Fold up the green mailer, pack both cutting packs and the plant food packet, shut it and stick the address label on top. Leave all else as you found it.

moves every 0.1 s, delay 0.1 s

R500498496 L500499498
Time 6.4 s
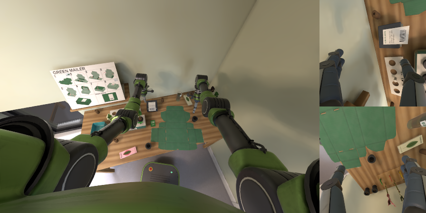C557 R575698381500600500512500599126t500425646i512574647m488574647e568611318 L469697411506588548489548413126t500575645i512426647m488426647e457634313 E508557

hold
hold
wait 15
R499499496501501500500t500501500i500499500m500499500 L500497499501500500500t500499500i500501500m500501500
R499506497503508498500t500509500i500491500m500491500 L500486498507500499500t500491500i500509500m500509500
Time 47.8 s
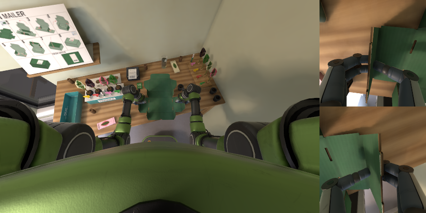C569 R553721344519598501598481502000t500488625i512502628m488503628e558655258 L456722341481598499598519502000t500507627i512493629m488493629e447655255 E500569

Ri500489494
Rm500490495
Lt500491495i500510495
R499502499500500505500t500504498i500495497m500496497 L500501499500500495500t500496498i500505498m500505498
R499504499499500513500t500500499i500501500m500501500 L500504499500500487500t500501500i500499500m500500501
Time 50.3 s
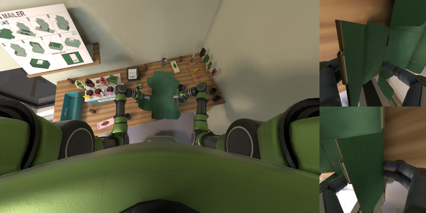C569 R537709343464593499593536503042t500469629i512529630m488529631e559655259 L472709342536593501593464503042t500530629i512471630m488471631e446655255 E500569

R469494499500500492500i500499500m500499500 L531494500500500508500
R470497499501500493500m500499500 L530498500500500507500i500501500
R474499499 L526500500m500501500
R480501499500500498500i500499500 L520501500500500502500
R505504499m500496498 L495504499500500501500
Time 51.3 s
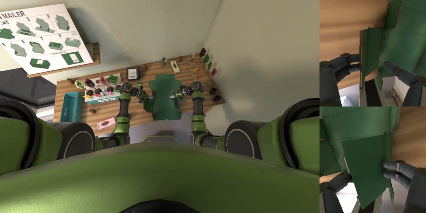C569 R536710343475597499597525503041t500469629i512528629m488528629e558655258 L473710342524597501597476503042t500530629i512471631m488470630e447655255 E500569

R522463499510501493500i500503501m500502501 L478462498509500507500
R510449499514501491500i500501500 L491449497513500510500
R502454497512501492500 L498454497512499509500
R499471498508500495500 L501471498
hold
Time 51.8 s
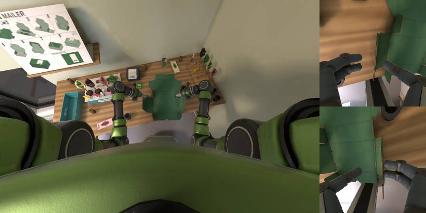C569 R546696344484598512599516504043t500469629i512530630m488530630e558655253 L463696341515598513599484500043t500530629i512470631m488470630e447656249 E500569

hold
hold
hold
Lt500501501i500499501m500499501
Lt500509508i500492507m500493507
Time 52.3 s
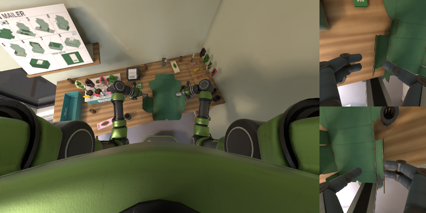C569 R546693344486598515599514505043t500469629i512530630m488530630e558655252 L463693342513598515599486501043t500530629i512470631m488470630e447656248 E500569

Lt500523516i500478515m500478515
Lt500533516i500467515m500467515
Lt500532510i500465509m500464509
hold
Lt500511500i500488500
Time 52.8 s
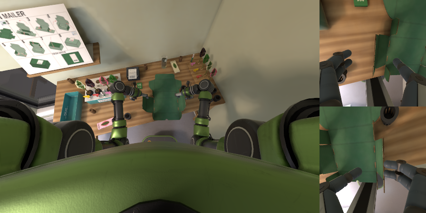C569 R546693344486598515599514505043t500469629i512530630m488530630e558655252 L463693342513598516599486501107t500562647i512438647m488438647e447656248 E500569

Lt500507499
Lt500504499m500499500
Rt500499501i500500501m500501501
Rt500492508i500507508m500507508
Rt500477515i500522515m500522515
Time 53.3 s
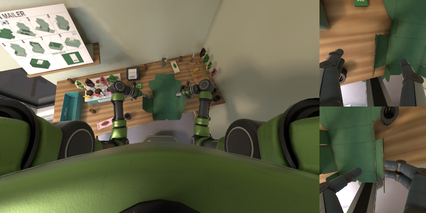C569 R546693344486598515599514505044t500469630i512531631m488530631e558655252 L463693342513598516599486501126t500575646i512426647m488426646e447656248 E500569

Rt500467516i500533516m500533515
Rt500467510i500535509m500536509
Rt500479503
Rt500490499i500512499m500512499
Rt500494499
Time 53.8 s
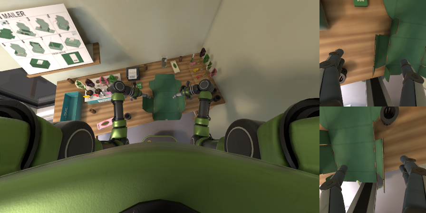C569 R546693344486598515599514505125t500429646i512572647m488573647e558655252 L463693342513598516599486501126t500575646i512426647m488426646e447656248 E500569

hold
R499499500t500505500i500494500m500495500 L501499498501500500500t500494500i500506500m500506500
R499498503499500499500t500512500i500488500m500488500 L503498495502500501500t500488500i500512500m500512500
R499497506i500488500m500488500 L506498492503500501500m500512500
R500497508498500499500t500510499i500489499m500489499 L508497490503500501500t500490499i500510499m500511500
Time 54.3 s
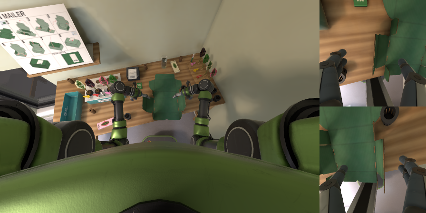C569 R546693344486598514599513505114t500434646i512565647m488566647e558655253 L464693341513598517599487501115t500567646i512435647m488434647e447656247 E500569

R500497510498500499500t500510500i500489500m500489500 L509497489504500501500t500490499i500510499m500511499
R500496512498500499500t500511500i500488500m500488500 L511497487504499502500t500489500i500511500m500512500
R500495514498500498500t500511500i500488500m500487500 L513497485505499502500t500488500i500511500m500512500
R499495515498500498500t500511500i500488500m500488500 L514496484505499502500t500488500i500512500m500513500
R499495515498500498500t500511500i500488500m500488500 L514496483506499502500t500489500i500512500m500512500
